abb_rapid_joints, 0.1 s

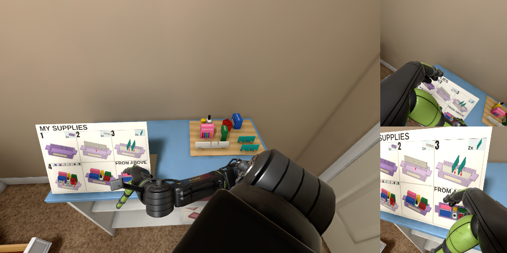R joints 13 35 -51 137 -16 -88 119, 407 -109 907, 50 49 -72, 70 -72 0, 96, tips 15 -12 123, 23 106 124, 6 106 125, -10 40 67, -22 39 62. L joints 99 38 -39 97 95 -90 82, 441 83 1375, -12 -77 -62, -99 7 11, 96, tips 15 12 123, 21 -106 124, 4 -106 125, -13 -107 122, -28 -104 102. Torso joints 442. Base. Head -50 43. Camera 75 -64 1417, 47 -57 -68, -77 -64 0
T_ROB_R: MoveAbsJ [12.8,34.9,-50.9,137.0,-16.0,-88.2,118.6], vmax, fine, tool0;
T_ROB_R: g_MoveTo 96.0;
T_ROB_R: Set_thumb [15.1,-12.3,123.0];
T_ROB_R: Set_index [23.2,105.5,124.3];
T_ROB_R: Set_middle [5.9,106.3,125.3];
T_ROB_R: Set_ring [-9.7,40.2,67.1];
T_ROB_R: Set_little [-21.7,38.7,62.2];
T_ROB_L: MoveAbsJ [99.1,37.9,-39.1,96.6,94.9,-89.7,81.6], vmax, fine, tool0;
T_ROB_L: g_MoveTo 96.0;
T_ROB_L: Set_thumb [15.0,12.0,123.1];
T_ROB_L: Set_index [21.1,-105.6,124.2];
T_ROB_L: Set_middle [4.0,-106.2,125.3];
T_ROB_L: Set_ring [-12.6,-106.9,121.5];
T_ROB_L: Set_little [-28.2,-104.4,102.2];
Set_torso [441.9];
Set_base [0.0,0.0,0.0];
Set_head [-50.3,42.6];

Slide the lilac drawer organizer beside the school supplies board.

T_ROB_R: MoveAbsJ [11.6,35.3,-50.7,137.4,-17.2,-88.4,119.6], vmax, fine, tool0;
T_ROB_R: g_MoveTo 88.2;
T_ROB_R: Set_thumb [15.1,-3.3,124.0];
T_ROB_R: Set_index [24.2,93.5,125.3];
T_ROB_R: Set_middle [5.9,96.8,125.3];
T_ROB_R: Set_ring [-10.0,40.0,66.5];
T_ROB_R: Set_little [-21.5,39.3,59.3];
Set_base [0.0,0.1,0.0];
